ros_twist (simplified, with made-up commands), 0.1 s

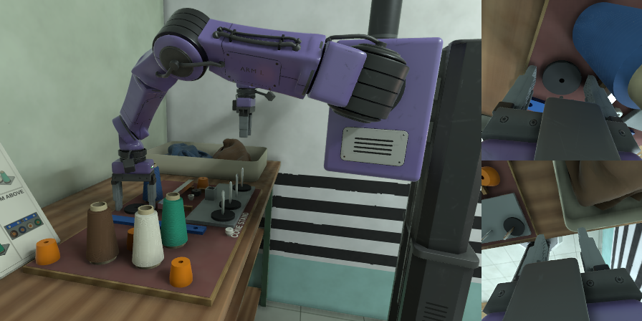R 453 -239 185, 0 0 -100, 17 -99 0, 50. L 604 162 28, 0 0 -100, -90 -43 0, 76. Base. Camera 62 762 341, 37 -90 -23, -92 -38 3

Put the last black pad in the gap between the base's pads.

right_twist: {linear: {x: 0.000, y: 0.000, z: 0.000}, angular: {x: 0.00, y: 0.00, z: 0.00}}
right_gripper: {position: 0.050}
left_twist: {linear: {x: 0.003, y: 0.001, z: 0.002}, angular: {x: 0.00, y: 0.00, z: -0.04}}
left_gripper: {position: 0.051}
cmd_vel: {linear: {x: 0.000, y: 0.000}, angular: {z: 0.00}}
